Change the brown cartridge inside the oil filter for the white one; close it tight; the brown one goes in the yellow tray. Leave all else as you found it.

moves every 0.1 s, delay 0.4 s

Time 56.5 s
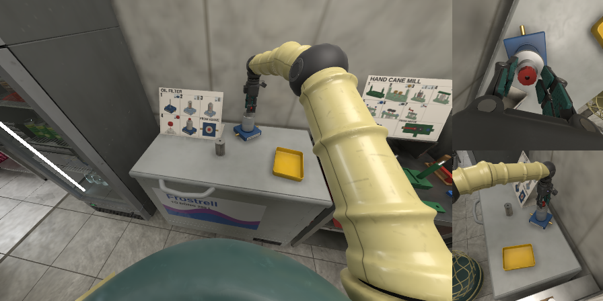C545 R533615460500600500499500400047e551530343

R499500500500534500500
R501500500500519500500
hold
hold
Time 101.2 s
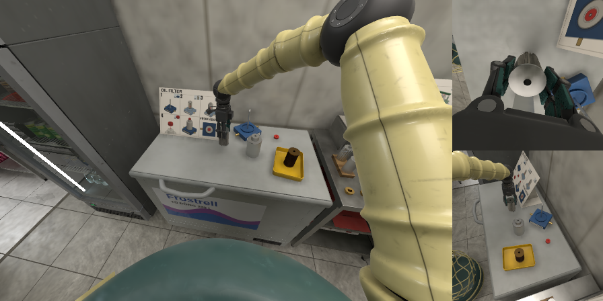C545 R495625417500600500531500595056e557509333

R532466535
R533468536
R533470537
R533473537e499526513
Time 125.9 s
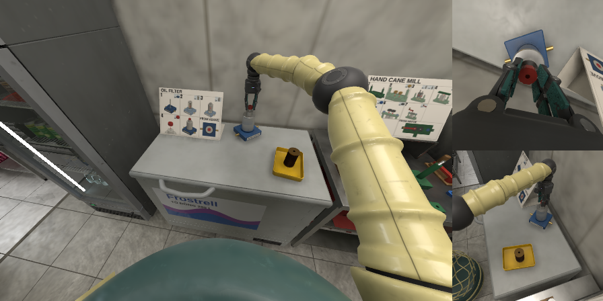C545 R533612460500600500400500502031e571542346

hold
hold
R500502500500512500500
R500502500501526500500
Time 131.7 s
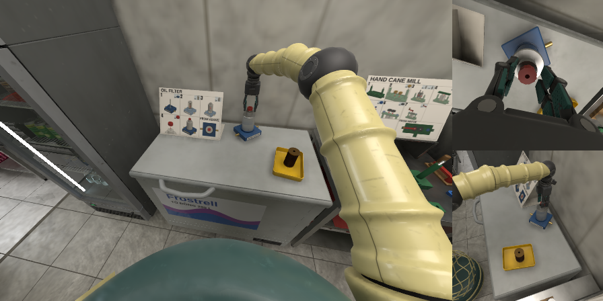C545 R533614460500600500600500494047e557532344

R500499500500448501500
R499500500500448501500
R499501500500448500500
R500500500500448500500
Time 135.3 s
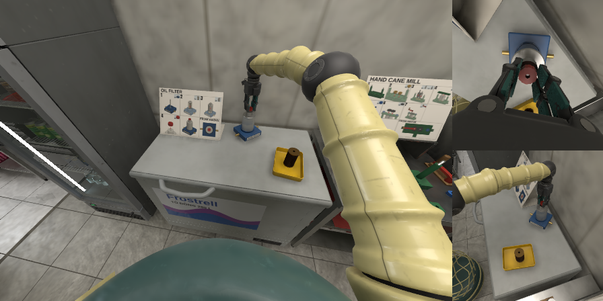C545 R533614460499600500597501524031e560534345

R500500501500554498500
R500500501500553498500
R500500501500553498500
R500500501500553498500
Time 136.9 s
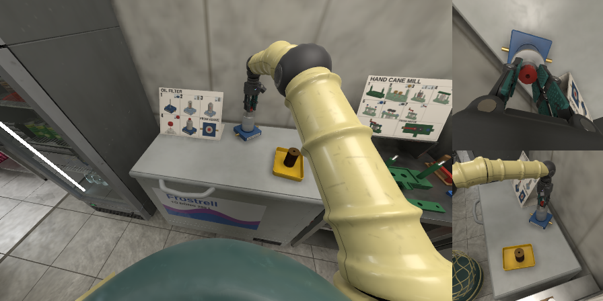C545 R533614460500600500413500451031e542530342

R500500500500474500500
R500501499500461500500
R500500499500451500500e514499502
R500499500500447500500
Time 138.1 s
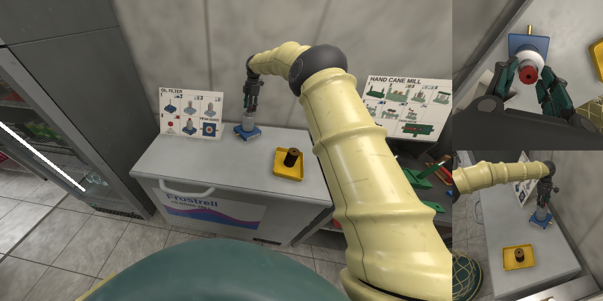C545 R533614460500600500543500410047e551530343

R500499499500449501500
R500500499500448500500
R499500500499448500500
R499500500499448500500
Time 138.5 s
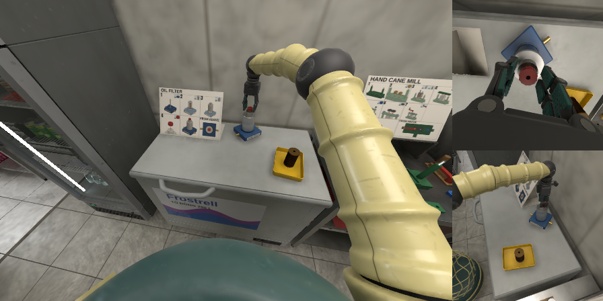C545 R533614460500600500596500471047e556532344

R500500500500448501500
R501499499500448501500e512505502
R500499499500448500500
R499501500500448500500
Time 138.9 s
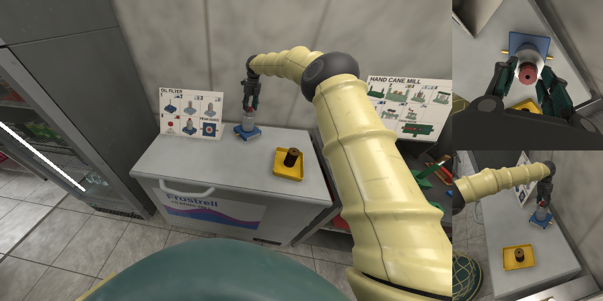C545 R533614460500600500588500548047e560534345

R499501500499448500500
R500500500499448500500
R500499500500448501500e511507501
R500499500500448501500
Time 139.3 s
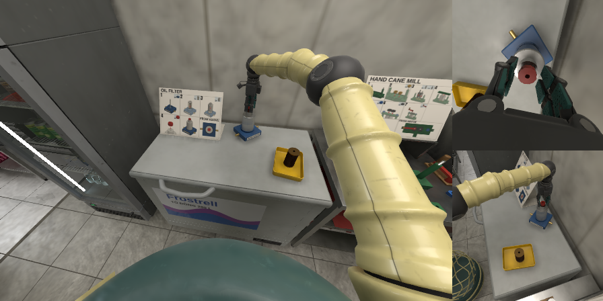C545 R533614460500600500527500596047e564536345

R501500500500448500500
R500500500500448500500
R499500500499449501500
R500500500499456501500
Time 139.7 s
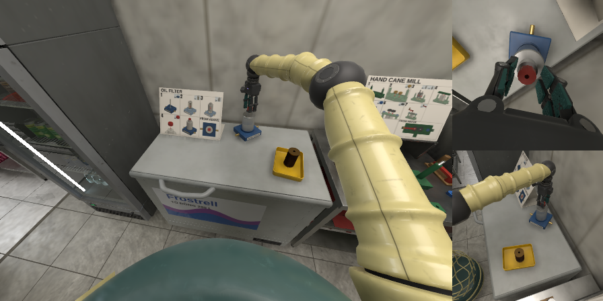C545 R533614460500600500450500587047e567539346

R500500500500466500500
R499500499500480500500
hold
hold
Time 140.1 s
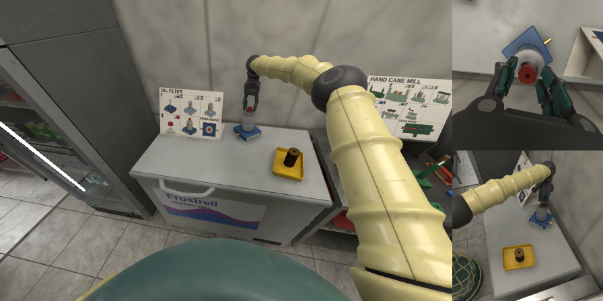C545 R533614460500600500404500526047e570541346

hold
hold
R500500500500512500473e501502500
R500500500500526500500
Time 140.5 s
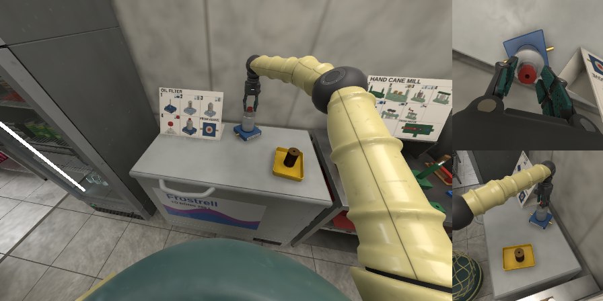C545 R533614460500600500400500502047e571542346

R500500500500539499500
R500499500501547499500
R499499499501551499500
R499499499501552500500e496494500
R500500500500553500500
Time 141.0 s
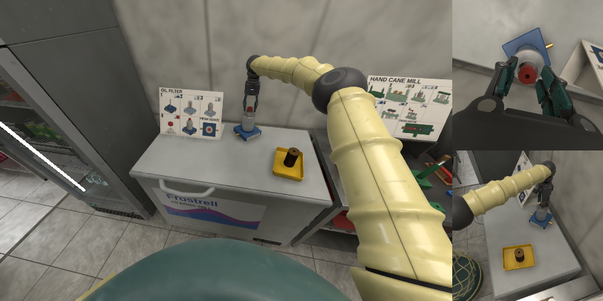C545 R533614460500600500402500521047e571542346

R500500501500553500500
R500500501500553499500
R500500501500553499500
R500500500501553499500e495495499
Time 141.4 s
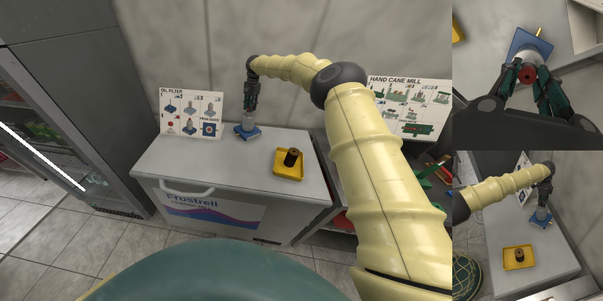C545 R533614460500600500452500588031e567539346

R500500500501553499500
R500500500500554499500
R500500500500553499500
R500500500501553499500
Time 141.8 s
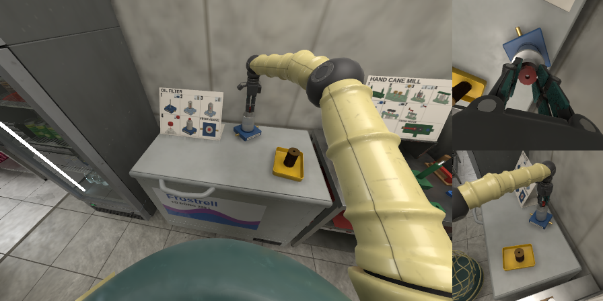C545 R533614460500600499521501598031e564537345

R500500500500554499500
R500500500500554498500
R499500500500553498500e490496499
R499500500500553498500
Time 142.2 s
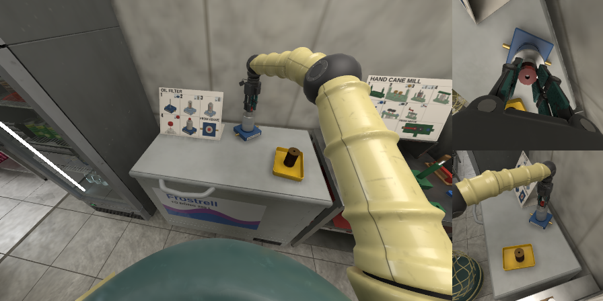C545 R533614460499600500590501543031e561534345

R499500500500553498500
R499500500499554498500
R499500500499553499500
R499500500499553499500
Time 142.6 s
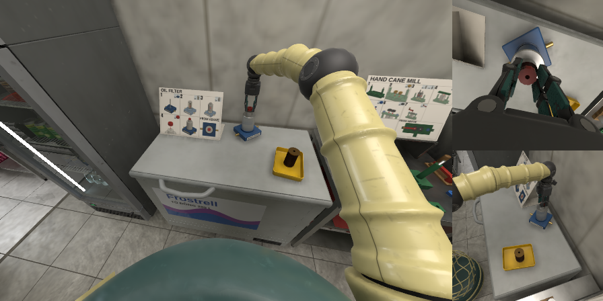C545 R533614460499600500596501473031e558532344

R499500500499553499500
R499500501499553499500e489503500
R499500501499553499500
R499500501500553499500
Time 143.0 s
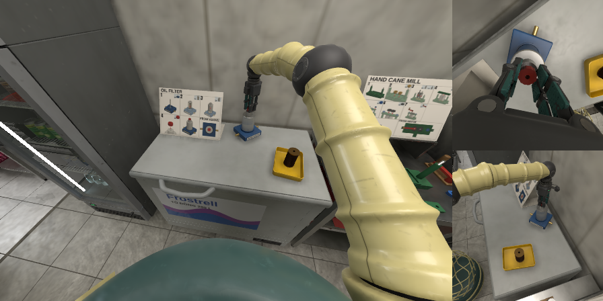C545 R533614460499600501546501411031e552530343

R499500501500552500500
R499500501500544500500
R499500501500533499500
R499500501500519499500
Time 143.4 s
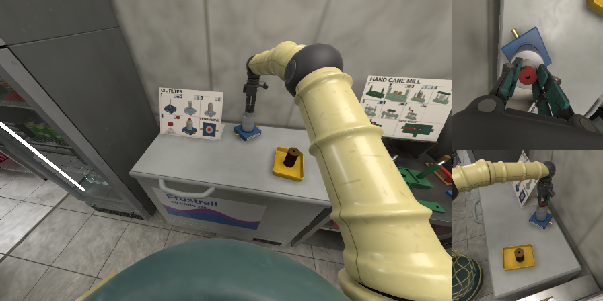C545 R533615460500600500467500406031e547530343

hold
hold
R500500500500500500500
hold
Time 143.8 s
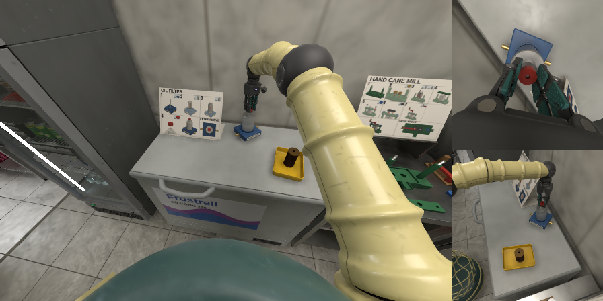C545 R533615460500600500416500446031e543530343

hold
hold
R499500501500486500516
R499500501500471500500
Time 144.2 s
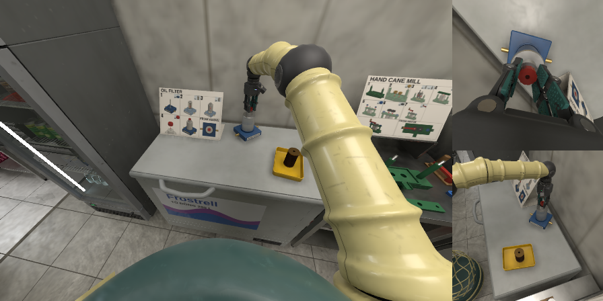C545 R533615460500600500413500451031e542530343

R499500501500459500500
R500500500500450500500
R501499499500446500500
R500500499500445501500
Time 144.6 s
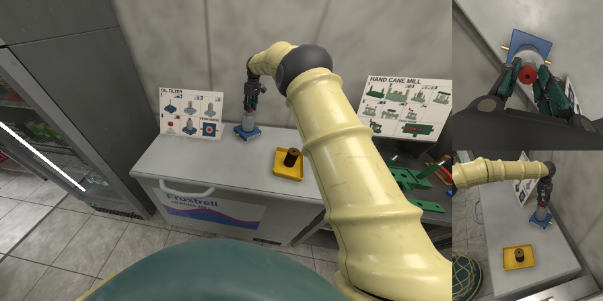C545 R533615460500600500425500434047e543530343

R499500500500445501500
R500500500499446500500
R500500500499446500500e514505501
R500500500500445501500
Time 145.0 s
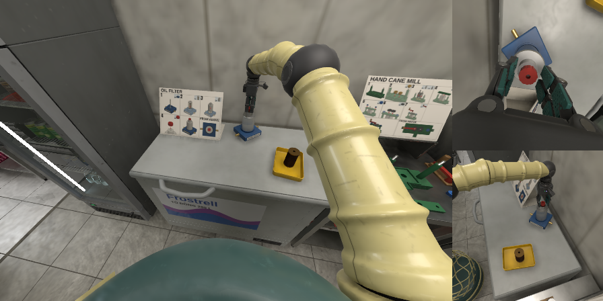C545 R533615460500600500484500401047e546530343

R501500500500445501500
R500500499500446500500
R499499500500446500500
R499499500500447500500
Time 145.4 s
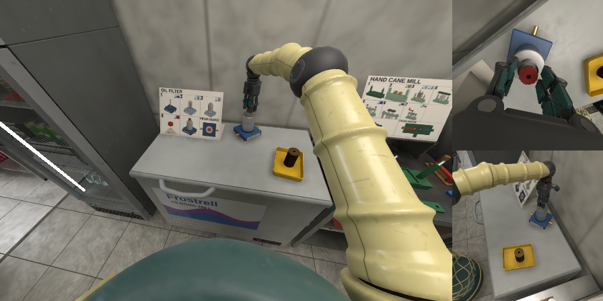C545 R533615460500600500563500422047e552531344

R500500500499448500500
R501501499499448500500e512507502
R500501500500448501500
R500499500500448501500
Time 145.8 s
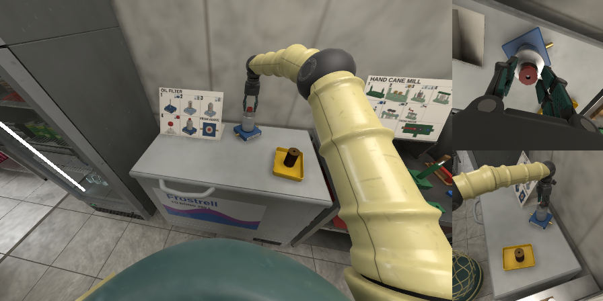C545 R533614460500600500600500494047e557532344

R500499499500448500500
R499500499500449500500
R499500500499448500500
R500500500499448500500
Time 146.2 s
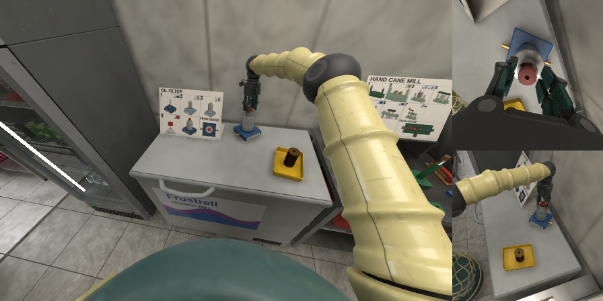C545 R533615460500600500574500567047e561535345

R500500500500448501500e510506502
R500500500500448501500
R500500500500448500500
R499500500500448500500
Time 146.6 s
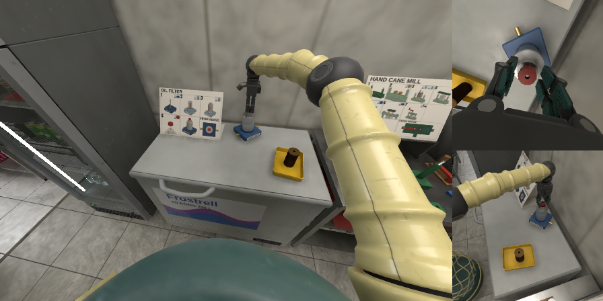C545 R533614460501600500503500600047e564536345

R500500500499448500500e507508501
R501500499499450500500
R500500500500458501500
R499499500500468501500
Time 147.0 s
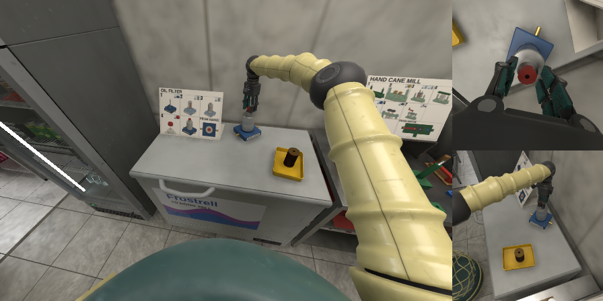C545 R533615460500600500431500572047e568539346

R499500500500483500500
hold
hold
R500499499
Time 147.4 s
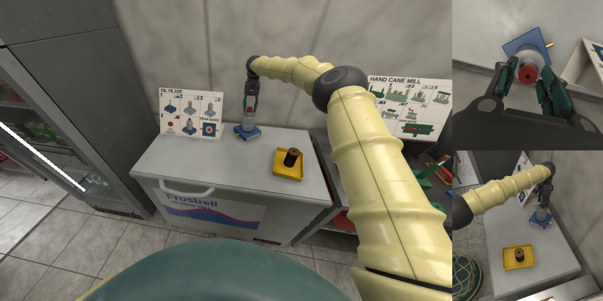C545 R533615460500600500400500506047e571542346

hold
R500499500500503500473
R500500500500514500500
R500500500500526500500
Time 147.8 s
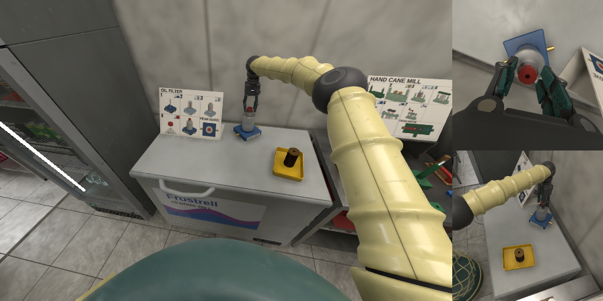C545 R533615460500600500400500502047e571542346

R500500500500538500500e497498500
R499500500500547499500
R499500500500552499500
R499500500500553499500
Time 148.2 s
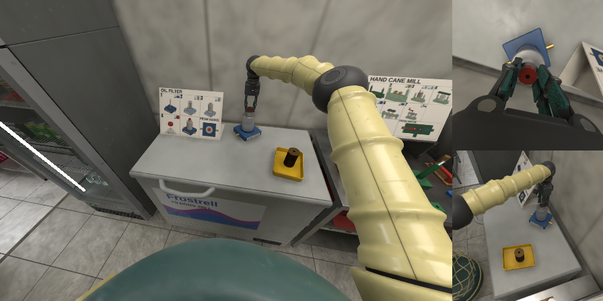C545 R533615460500600500401500517031e571541346

R500500500500553499500e495496498
R500500500500553499500
R500500500500553499500
R499500500500553499500
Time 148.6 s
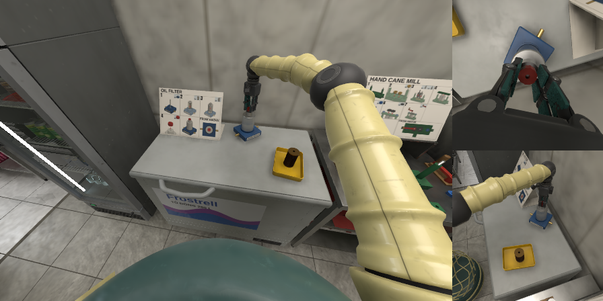C545 R533615460500600500437500578031e568540346

R499500500500554499500
R499500500500553499500
R500500500500553499500e492496499
R500500500500554499500
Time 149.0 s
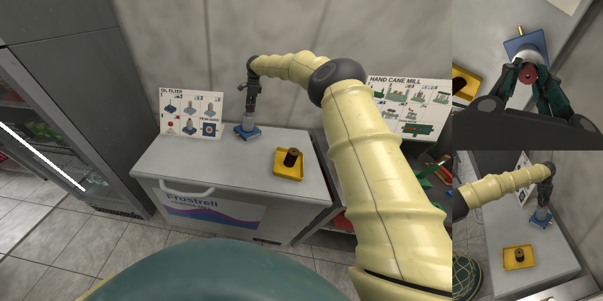C545 R533615460499600500513500599031e566537346

R500500500500553498500
R499500500500553498500
R499500500500553498500
R500500500500553498500e490497500
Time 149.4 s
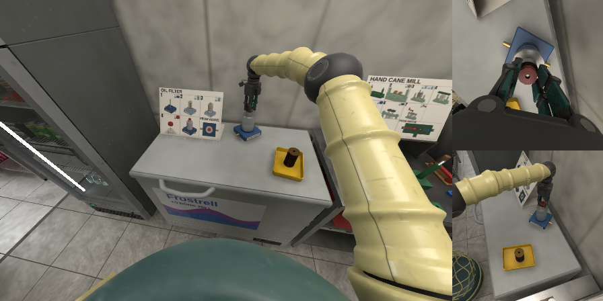C545 R533614460499600500581501558031e562534345

R500500500499553498500
R500500500499554498500
R500500500499554498500
R500500500499553498500
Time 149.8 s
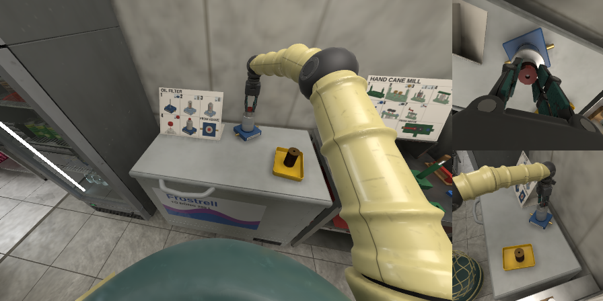C545 R533615460499600501596501471031e557532344

R500500500499553499500
R500500499499553499500
R500500499499553499500
R500500499499553499500e489502500
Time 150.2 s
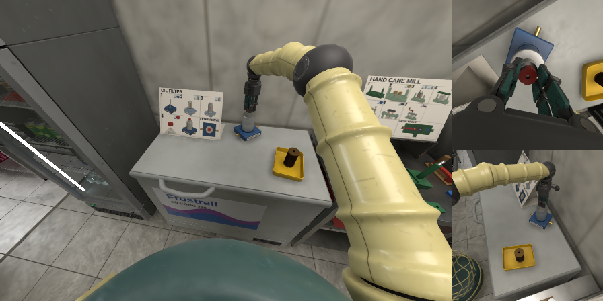C545 R533615460499600501553501415031e553530344

R500500499499553499500
R500500499499552499500
R500500499499543499500
R500500499499532500500
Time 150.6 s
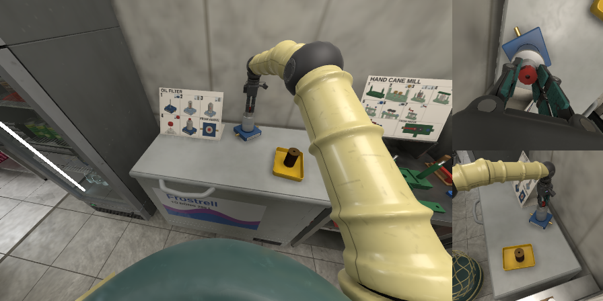C545 R533615460499600501475501403031e547529343

R500500499499517500500
R500500499499505500500
hold
hold
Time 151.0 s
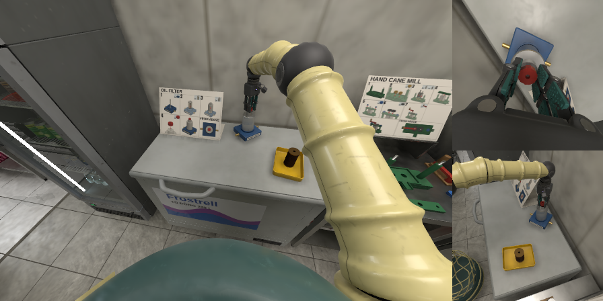C545 R533615460500600501418500443031e543529342

R500500499499487500516
R500500499499472500500
R500500499499459500500
R500499500500450500500
R500499500500446500500
